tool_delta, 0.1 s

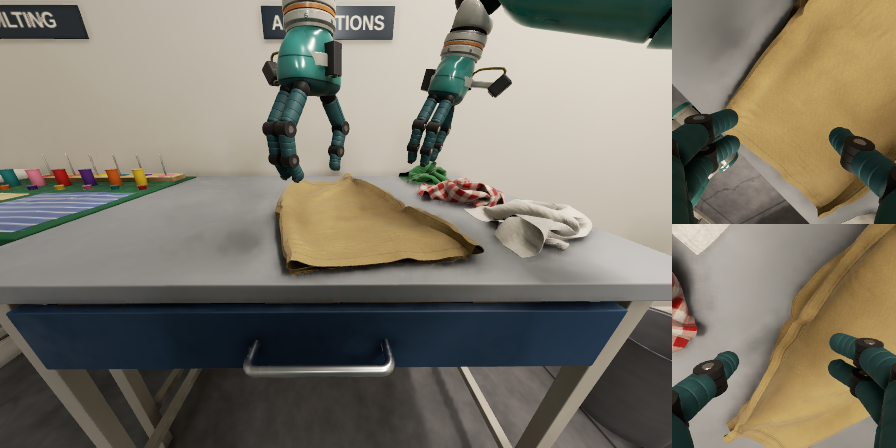R 171 44 438, -16 98 6, -60 -5 -80, 71, tips 0 -45 145, 12 43 146, -12 43 147. L -30 45 325, 0 100 0, 62 0 78, 71, tips 0 45 145, 12 -44 147, -12 -43 147. Base. Head 0 23. Camera 923, 0 39 92, 100 0 0

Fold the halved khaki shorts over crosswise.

R494505501500504484501t500500500i500500500m500500500 L526508501500501483501t500500500i500500500m500500500 B500500500 E499500
